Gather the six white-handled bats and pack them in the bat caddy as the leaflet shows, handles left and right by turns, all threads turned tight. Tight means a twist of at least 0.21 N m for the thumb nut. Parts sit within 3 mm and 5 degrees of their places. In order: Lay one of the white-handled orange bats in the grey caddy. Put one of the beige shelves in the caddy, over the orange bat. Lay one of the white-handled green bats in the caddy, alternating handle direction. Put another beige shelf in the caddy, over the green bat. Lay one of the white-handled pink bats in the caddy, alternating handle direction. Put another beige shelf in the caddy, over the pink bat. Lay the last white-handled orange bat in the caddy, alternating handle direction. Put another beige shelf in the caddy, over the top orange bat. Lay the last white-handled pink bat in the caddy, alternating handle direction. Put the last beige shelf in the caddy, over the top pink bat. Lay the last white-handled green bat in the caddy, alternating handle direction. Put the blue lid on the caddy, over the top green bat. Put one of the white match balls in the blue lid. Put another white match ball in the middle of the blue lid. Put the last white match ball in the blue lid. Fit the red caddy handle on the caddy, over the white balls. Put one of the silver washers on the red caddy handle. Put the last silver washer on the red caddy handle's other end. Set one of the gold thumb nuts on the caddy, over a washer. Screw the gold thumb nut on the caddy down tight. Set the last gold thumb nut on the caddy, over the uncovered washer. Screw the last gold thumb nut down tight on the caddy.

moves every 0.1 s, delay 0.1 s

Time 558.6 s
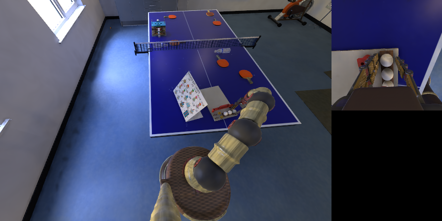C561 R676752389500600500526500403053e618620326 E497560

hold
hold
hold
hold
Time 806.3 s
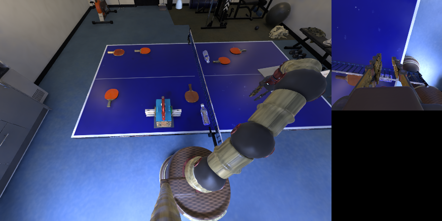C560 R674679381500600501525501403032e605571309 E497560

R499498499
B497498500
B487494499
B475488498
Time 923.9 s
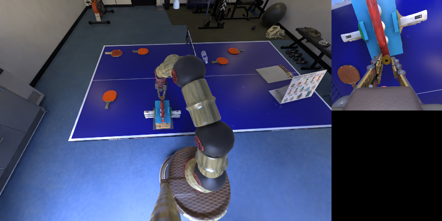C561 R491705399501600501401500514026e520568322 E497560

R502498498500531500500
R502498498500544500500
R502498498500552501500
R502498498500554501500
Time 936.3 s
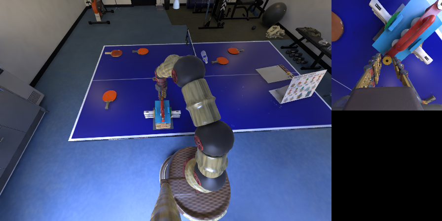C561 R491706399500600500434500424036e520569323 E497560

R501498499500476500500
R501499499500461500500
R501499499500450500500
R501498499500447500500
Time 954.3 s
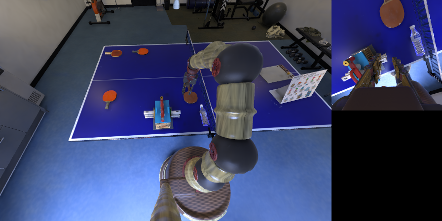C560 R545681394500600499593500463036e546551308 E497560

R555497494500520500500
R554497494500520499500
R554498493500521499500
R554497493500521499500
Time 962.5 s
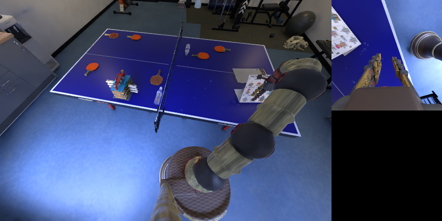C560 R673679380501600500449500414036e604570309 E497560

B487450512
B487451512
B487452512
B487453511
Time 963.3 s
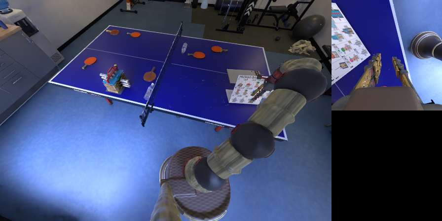C560 R673679380501600500449500414036e604571309 E497560

B490462510
B490464509
B491466508
B492468508
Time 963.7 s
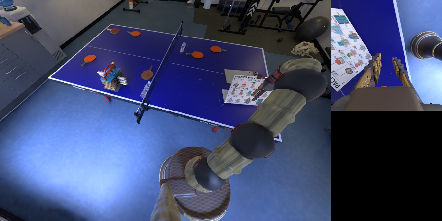C560 R673679380501600500449500414036e604571309 E497560

B492470507
B492473506
B493475506
B494477506
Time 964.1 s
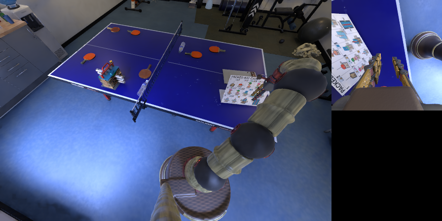C560 R673679380500600500449500414036e604571309 E497560

B494480505
B495483504
B496485504
B497488503
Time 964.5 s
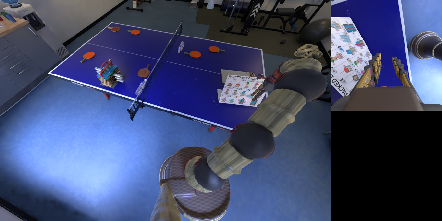C560 R673679380500600500449500414036e604571309 E497560

B497491502
B498493502
B499496501
hold
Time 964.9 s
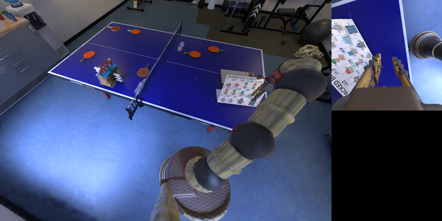C560 R673679380500600500449500414036e604570309 E497560

hold
hold
B500499500
B499497501
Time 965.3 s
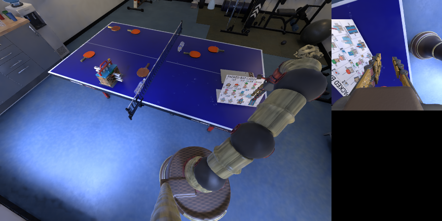C560 R673679380501600500449500414036e604570309 E497560

B498495501
B498492502
B497489503
B496486503
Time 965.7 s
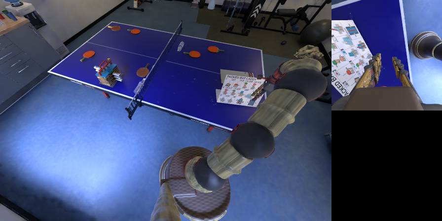C560 R674679380501600500449500414036e605571309 E497560

B495483504
B494481505
B494478505
B493476505
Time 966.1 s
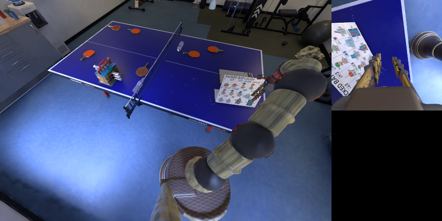C561 R674679380501600500449500414036e605571309 E497560

B492473506
B491471507
B491468508
B491466508
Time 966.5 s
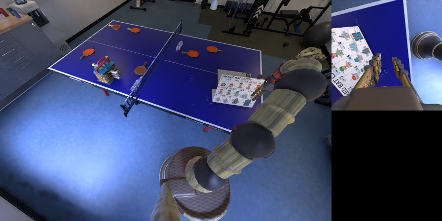C561 R674679380501600500449500414036e605571309 E497560

B490464509
B489462509
B488460509
B488458510
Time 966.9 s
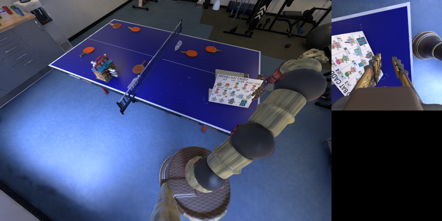C561 R674679380501600500449500414036e605571309 E497560

B488456511
B487455511
B487453511
B486452511
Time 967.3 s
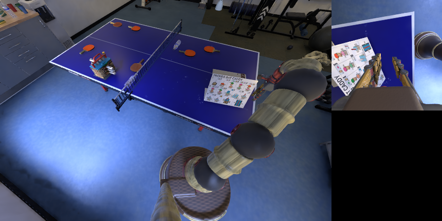C560 R674679380501600500449500414036e605571309 E497560

B486450511
B486449512
B485449512
B485448512
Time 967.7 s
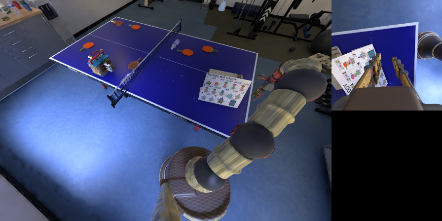C560 R674679380501600500449500414036e605571309 E497560

B485447513
B485446513
B485446513
B485445513
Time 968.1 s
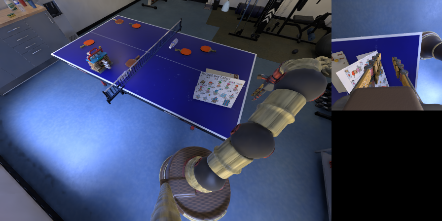C560 R674679380501600500449500414036e605571309 E497560

B485445513
B484446513
B484446513
B485446513
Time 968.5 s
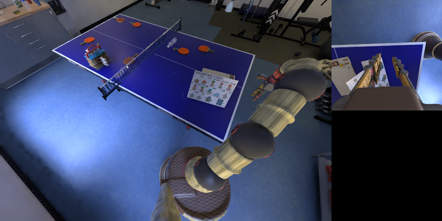C561 R673679380501600500449500414036e604571309 E497560

B485446512
B485447512
B485448512
B486449512
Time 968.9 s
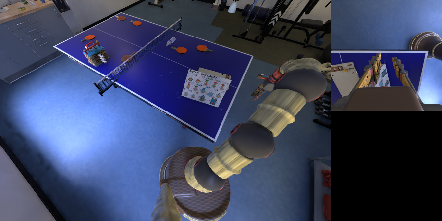C560 R673679380501600500449500414036e604571309 E497560

B486450512
B486451512
B486452512
B487453511
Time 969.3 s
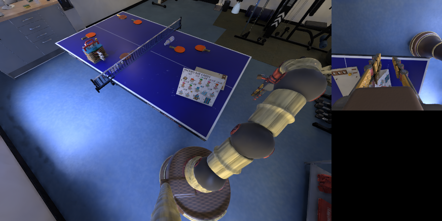C560 R673679380501600500449500414036e604571309 E497560

B488455510
B488457510
B488458510
B489460510
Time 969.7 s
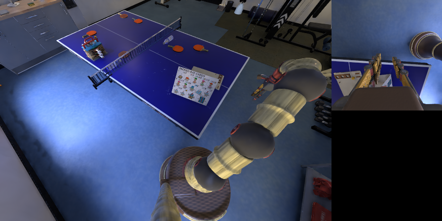C560 R673679380500600500449500414036e604571309 E497560

B489463509
B490465508
B491467508
B491469507
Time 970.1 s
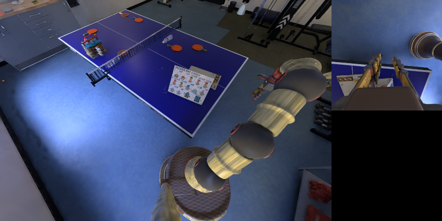C560 R673679380501600500449500414036e604571309 E497560

B491471507
B492473506
B493476506
B494479505
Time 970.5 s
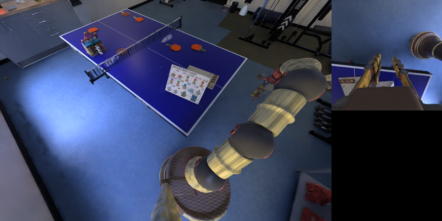C560 R673679380501600500449500414036e604570309 E497560

B495482504
B496484504
B496487503
B497490503
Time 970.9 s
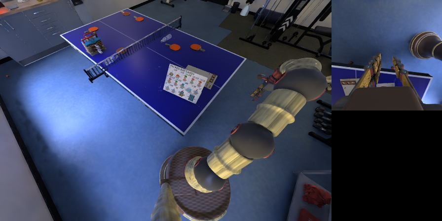C560 R673679380501600500449500414036e604570309 E497560

B498492502
B499495501
B499498501
B500496504
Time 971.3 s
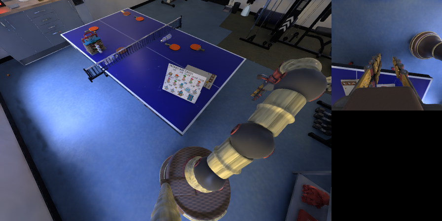C560 R673679380500600500449500414036e604570309 E497560

B502490510
B503482518
B504475527
B505467535
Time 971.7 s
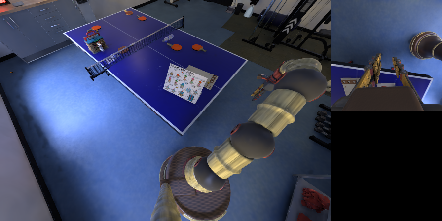C560 R674679380501600500449500414036e606571310 E497560

B507460542
B508454548
B509450553
B510445558
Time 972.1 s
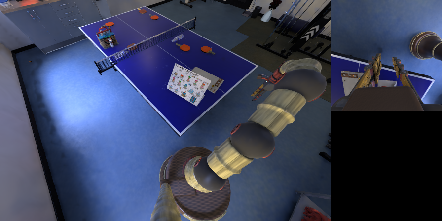C560 R674679380501600500449500414036e605571310 E497560

B511441561
B512439564
B512438565
B512437566
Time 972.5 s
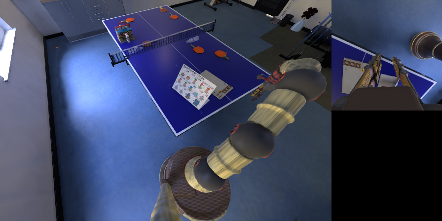C560 R674679381501600500449500414036e605571310 E497560

B512438565
B512440564
B511442561
B510446557
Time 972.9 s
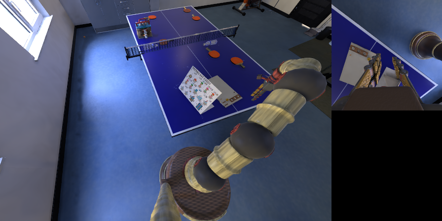C560 R673679380500600500449500414036e604571310 E497560

B509451552
B508456546
B506462540
B505468533
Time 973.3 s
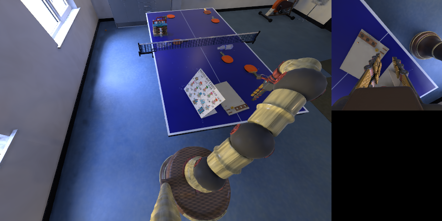C560 R673679380501600500449500414036e603570309 E497560

B504476525
B502484517
B501492509
hold
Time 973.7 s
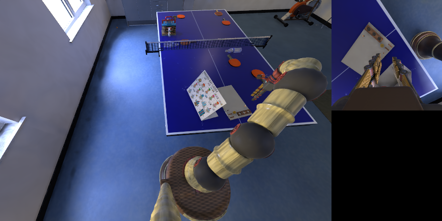C561 R672679380500600500449500414036e603570308 E497560

hold
hold
hold
hold
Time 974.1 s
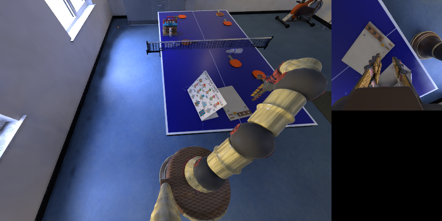C560 R673679380501600500449500414036e605570309 E497560

hold
hold
R498499499
R500504500
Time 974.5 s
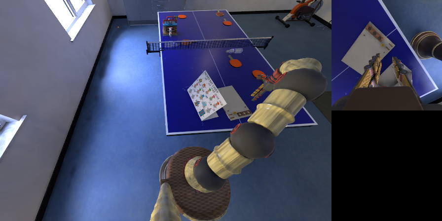C560 R673679380500600500449500414036e604571309 E497560

R501512501
R503523504
R505534506
R505543506
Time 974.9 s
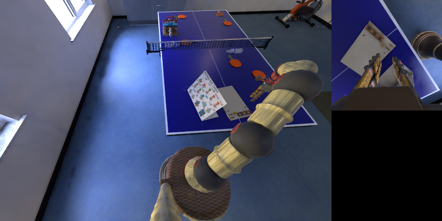C560 R675685381500600500449500414036e606574311 E497560

R505548506
R504550505501500500500
R503550504
R502550503
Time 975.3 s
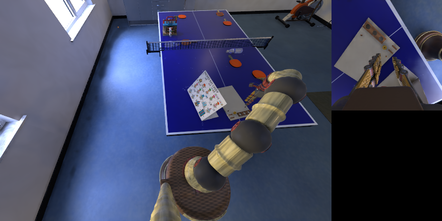C561 R677706384500600499449499414036e612587317 E497560

R502550503
R501551501
R500550500
R499546499
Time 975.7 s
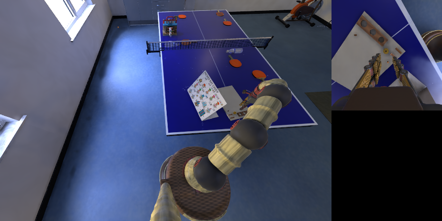C561 R678729386499600499449499414036e616603321 E497560

R499539499
R499528499
R499516499
R499506499
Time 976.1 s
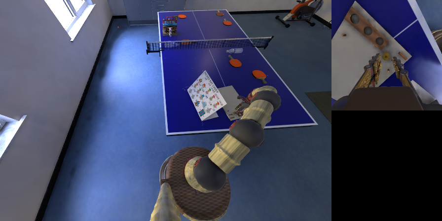C561 R678747386499600500449499414036e618615324 E497560

hold
hold
R499498499
R499500499
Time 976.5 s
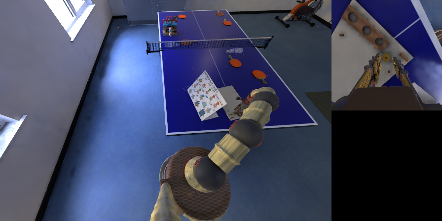C561 R678749386500600500449500414036e619616324 E497560

R499501499
R499502500
R500503500
R499503500
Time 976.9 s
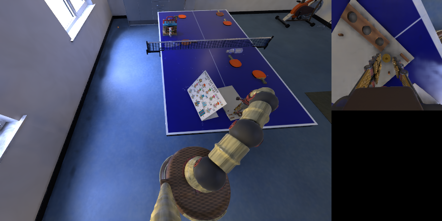C561 R678750386500600500449500414036e619617324 E497560

R499503499
R499503499
R499503499
R499502499
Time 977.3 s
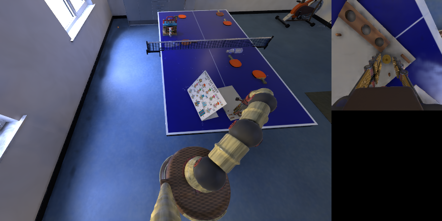C561 R678753386500600500449500414036e619620325 E497560

R499502499
hold
hold
R499497499500500500465
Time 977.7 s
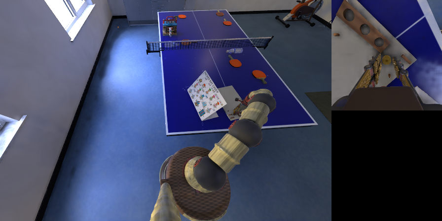C561 R678754386500600500449500414036e619621325 E497560

hold
hold
hold
hold
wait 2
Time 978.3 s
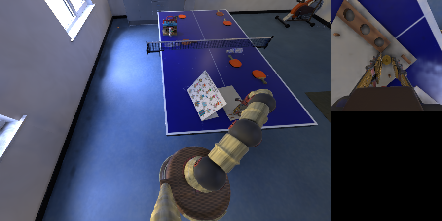C561 R678754386500600500449500414027e619621325 E497560

hold
hold
hold
hold
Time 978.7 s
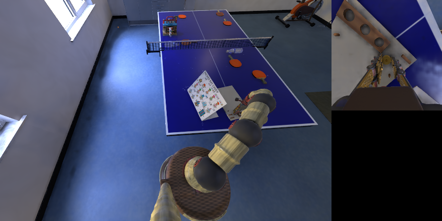C561 R678754386500600500449500414026e619621325 E497560

hold
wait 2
R499491499
R499483499
R499470499
